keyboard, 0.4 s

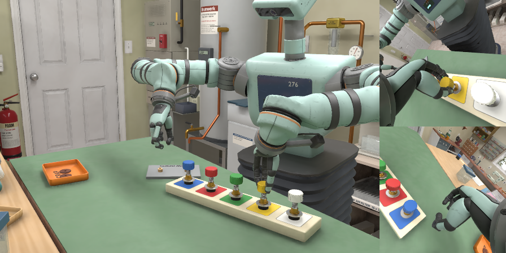R -63 283 942, 16 98 -7, -43 0 -90, 15, tips 14 20 91, 14 59 92, 5 37 62. L 166 321 785, 0 100 1, 17 1 -99, 22, tips 14 -22 105, 21 -56 105, 6 -56 105. Base. Camera 1263, 0 23 97, 100 0 0

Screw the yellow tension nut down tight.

R> w1 L> d1 q6 z7 thumb 0 5 1 index 0 -4 0 middle 0 -6 0
